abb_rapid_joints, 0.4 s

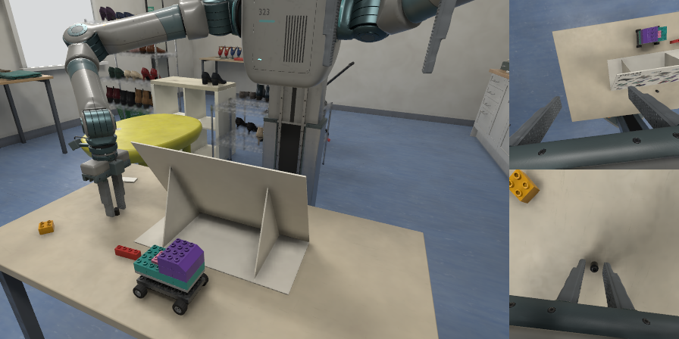R joints 71 55 -108 103 70 -60 -39, 513 -355 761, 0 0 -100, -100 -6 0, 34. L joints 114 50 -95 107 109 -98 58, 551 285 1215, 0 0 -100, 0 -100 0, 128. Torso joints 782. Base. Camera 1050 301 1249, -84 -34 -42, -39 92 3
T_ROB_R: MoveAbsJ [70.9,55.3,-108.3,103.1,69.5,-60.1,-38.6], vmax, fine, tool0;
T_ROB_R: g_MoveTo 33.6;
T_ROB_L: MoveAbsJ [114.2,50.4,-94.9,107.4,108.8,-98.4,57.8], vmax, fine, tool0;
T_ROB_L: g_MoveTo 128.0;
Set_torso [781.5];
Set_base [0.0,0.0,0.0];

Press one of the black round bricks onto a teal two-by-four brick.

T_ROB_R: MoveAbsJ [70.9,55.3,-108.3,103.0,69.7,-60.0,-38.8], vmax, fine, tool0;
T_ROB_R: g_MoveTo 0.0;
Set_base [0.0,0.1,0.0];
